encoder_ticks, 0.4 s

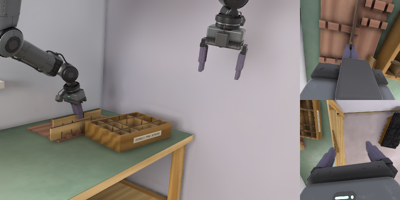R joints 80 22 -88 89 -74 -11 -60, 520 -38 336, 12 19 -97, 56 -82 -9, 94. L joints -12 18 38 72 -37 -48 24, 318 589 42, 29 13 -95, 41 -91 0, 5. Torso joints 756. Base. Camera -81 -644 420, 52 83 -22, 86 -51 8
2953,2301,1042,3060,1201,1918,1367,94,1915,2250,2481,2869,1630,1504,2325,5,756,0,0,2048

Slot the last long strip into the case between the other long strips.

2953,2301,1042,3060,1201,1918,1367,94,1907,2240,2514,2929,1576,1461,2358,0,756,0,0,2048
